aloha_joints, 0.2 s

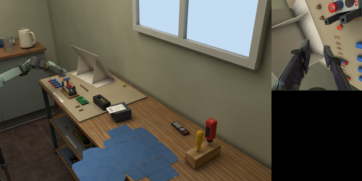R joints -24 85 64 129 -46 -106 38, 699 -255 151, 79 -20 -59, -45 47 -76, 29. Torso joints 563. Base. Camera -481 -1953 980, 69 56 -45, 62 -79 -3
[-0.417, 1.481, 1.114, 2.254, -0.801, -1.842, 0.665, 0.24, 0.563, 0.000, 0.000, 0.000]

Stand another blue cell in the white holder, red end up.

[-0.383, 1.412, 0.991, 2.128, -0.908, -1.953, 0.475, 0.24, 0.563, 0.000, 0.000, 0.000]
